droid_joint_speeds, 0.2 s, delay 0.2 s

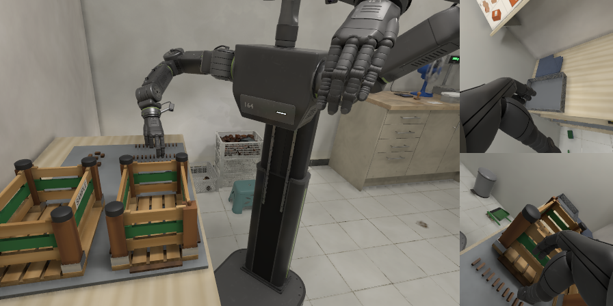R joints 100 106 -124 134 94 -42 -39, 309 -300 171, 1 1 -100, 54 84 2, 55, tips 12 5 104, 20 73 106, 5 73 105, -8 34 55, -18 33 50. L joints -13 128 33 108 107 -62 39, 490 287 500, 0 0 -100, -100 0 0, 81, tips 13 10 103, 18 -89 104, 3 -90 105, -11 -90 102, -24 -88 86. Torso joints 838. Base. Camera 857 371 570, -75 -51 -42, -58 81 7

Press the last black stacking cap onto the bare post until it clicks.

[-0.67, -0.03, -0.21, -0.31, 0.36, 0.85, -0.73, 0.31, 0.000, 0.000, 0.000, 0.000, 0.000, 0.000, 0.000, 0.000, 0.000, 0.000, 0.000, 0.000, 0.000, 0.000, 0.000, 0.00, 0.00, 0.00, 0.01, 0.00, 0.00, 0.01, 0.00, 0.000, 0.000, 0.000, 0.000, 0.000, 0.000, 0.000, 0.000, 0.000, 0.000, 0.000, 0.000, 0.000, 0.000, 0.000, 0.002, 0.000, 0.000, 0.00]
